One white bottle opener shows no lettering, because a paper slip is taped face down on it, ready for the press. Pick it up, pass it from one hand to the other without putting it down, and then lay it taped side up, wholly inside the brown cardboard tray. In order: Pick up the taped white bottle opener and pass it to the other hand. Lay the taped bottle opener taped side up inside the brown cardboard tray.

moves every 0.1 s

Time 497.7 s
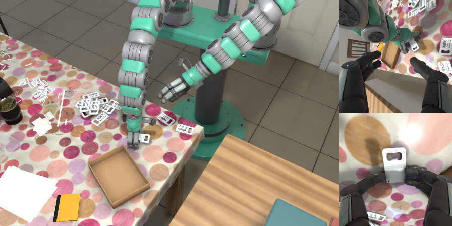C549 R467774458499600500487500401035t500473629i512525630m488525631e481670510 L499719459427564474541570559062t500540645i512461646m488461646e595640506

R500483500497500498500i500496499m500496499 L492509502
R499481501493499495500t500505499 L492509501500498500500
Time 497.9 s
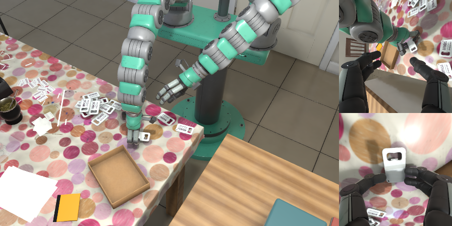C549 R468770458500600498487498401034t500473629i512525630m488525631e480667511 L497721460428564474540569560062t500540645i512461646m488461646e592641505

R498480502489499492500t500506498i500495498m500495498 L492509501501498499500
R499480502486499490500 L492509502
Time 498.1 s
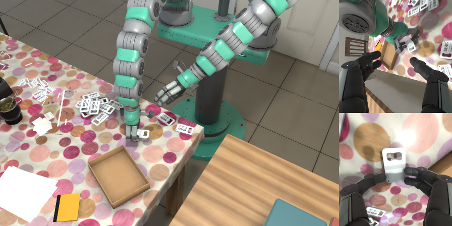C549 R467766458506599491488491401034t500473630i512525631m488525631e476662516 L495723460429565473540569561062t500540645i512461646m488461646e590641505

R499480502485499490500t500507498i500494498m500494498 L492509502501499499500
R500482501485499490500 L492509501501498500500
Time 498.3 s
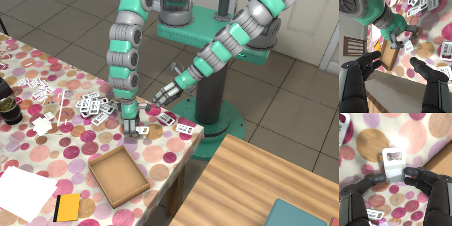C549 R467762458513597480487482403034t500473630i512525631m488525631e470658523 L494725460429566473540568562062t500540645i512461646m488461646e588642505

R500482500484500490500t500508497i500493498m500493498 L492509500500498500500
R500484501484500489500 L492510500500498499500
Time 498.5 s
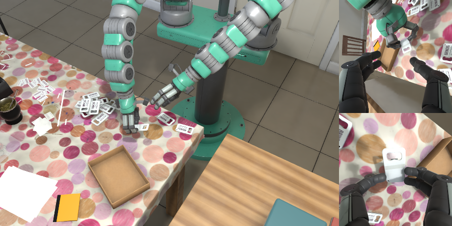C549 R467758458520593469486471405034t500473630i512524631m488524631e464656530 L492727460430566473539568562062t500540645i512461646m488461646e586643504

R499483501484499489500 L492510500501498499500
R499482500484499490500 L492509500501498499500
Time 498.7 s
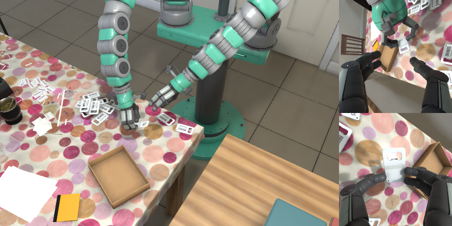C549 R467754457527586458484461409034t500473630i512524631m488524631e458656537 L490729460431566472539567563062t500540645i512461646m488461646e583644504

R500482501485499490500 L492508499
R501481501485499490500 L492508499500499500500
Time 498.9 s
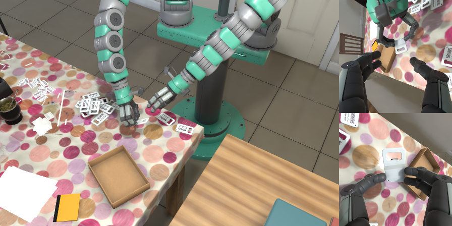C549 R468750457534579449481453414034t500473630i512524631m488524631e452658544 L489731460431567472538567564062t500540645i512461646m488461646e580645504

R500483500487499491500e481511525 L485510499500499500500
R500487500491499494500e487506515 L478512498
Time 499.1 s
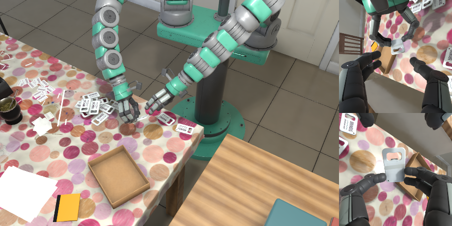C549 R468746457539571442478446419034t500473630i512524631m488524631e448661550 L486733460431567471538566564062t500540645i512461646m488461646e577646503

R499492500495500497500e493502507 L478511498
Re498501502 L482510499
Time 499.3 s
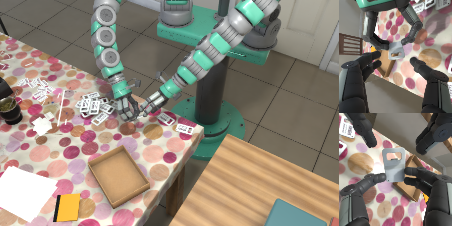C549 R468744457541568439477443421034t500473630i512524631m488524631e446661552 L481735459431567471538567564062t500540645i512461646m488461646e572649502

L487508500
L491505500
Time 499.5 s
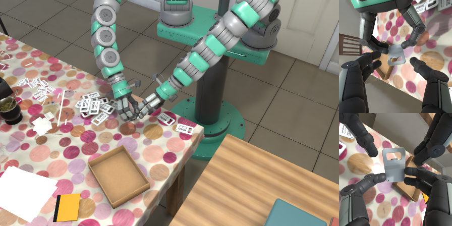C549 R468744457541568439477443421034t500473630i512524631m488524631e446662552 L478737459431567471538566564062t500540645i512461646m488461646e569650502

L496502500
hold
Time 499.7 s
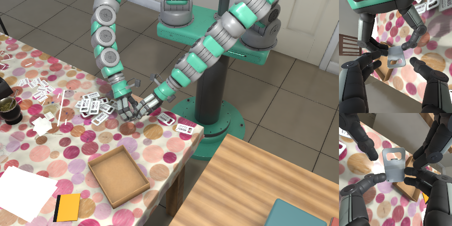C549 R468744457541568439477443421034t500473630i512524631m488524631e446662552 L477738459431567471538566565062t500540645i512461646m488461646e568651502

L500500500
hold
Lt500497500i500503500m500503500
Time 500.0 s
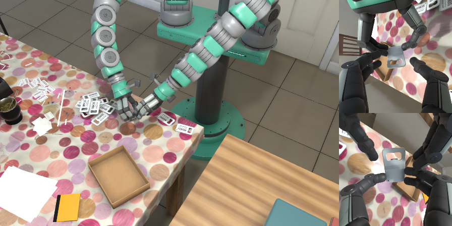C549 R468744457541568439477443421034t500473630i512524631m488524631e446662552 L477738459431567471538567564062t500540645i512461646m488461646e568651502

L500501501500499499500t500492500i500508500m500508500
L501501501500498499500t500488500i500512500m500512500
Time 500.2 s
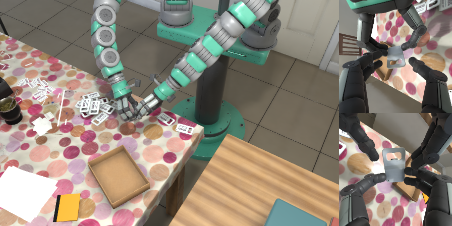C549 R468744457541568439477443421034t500473630i512524631m488524631e446662552 L477738459432567471538566565054t500536645i512465646m488465646e567650502

L501501501t500488500i500512500m500512500
Lt500488500i500512500m500512500
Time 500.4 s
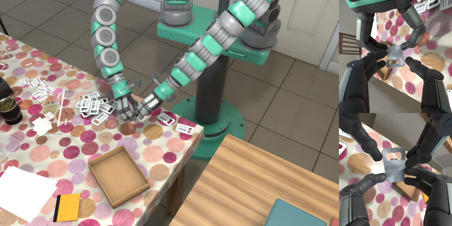C549 R468744457541568439477443421034t500473630i512524631m488524631e446662552 L477738459432567470537566565039t500529646i512472646m488472646e567650502

Lt500497499i500502500m500502500
Lt500494498i500503499m500504499
Lt500490496i500505498m500508497
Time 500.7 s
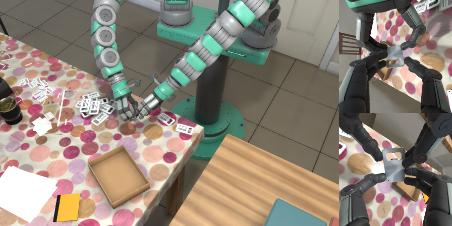C549 R468744457541568439477443421034t500473630i512524631m488524631e446662552 L477738459433567470537566565036t500527645i512475646m488473647e567650502

Lt500488496i500507498m500510497
Lt500488497i500507499m500511498
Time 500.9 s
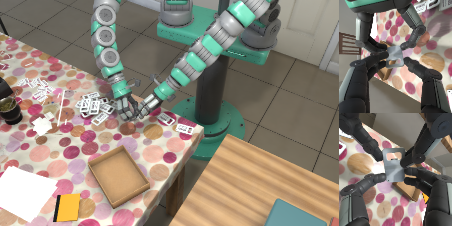C549 R468744457541568439477443421034t500473630i512524631m488524631e446661552 L477738459433567470537566565032t500525644i512479645m488473646e567650502

hold
Rt500506497i500495498m500495498 Lm500512497
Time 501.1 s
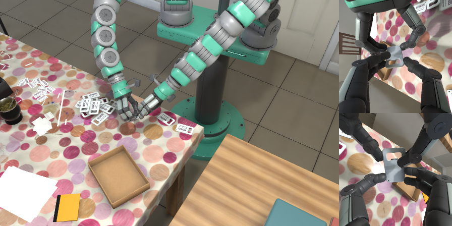C549 R468744457541568439477443421034t500473630i512525631m488524631e446661552 L477738460433567470537566565030t500525645i512482644m488473647e567650502

Rt500502499i500498499m500498499 Lt500489497i500502500m500514497
Rt500499500i500501500m500501500
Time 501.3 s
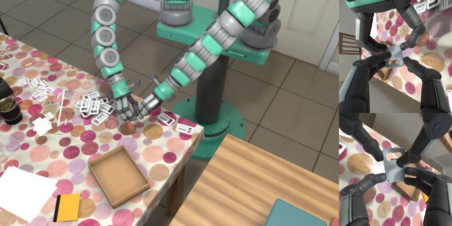C549 R468744457541568439477443421034t500473630i512525631m488525631e446661552 L477738459432567470537566565029t500524645i512483644m488473647e567650502

Rt500498500i500501500
Rt500497500i500502500m500502500
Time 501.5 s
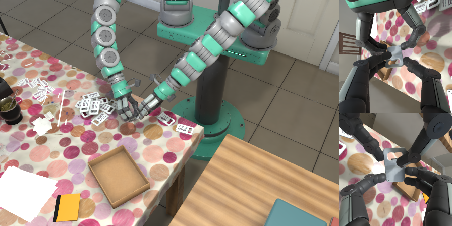C549 R468744457541568439477443421035t500473630i512526631m488525631e446662552 L477738459433567470537566565029t500524645i512484644m488472647e567650502

Rt500496500i500503500m500503500
Rt500494500i500506500m500507500 Lt500489497i500502500m500516496
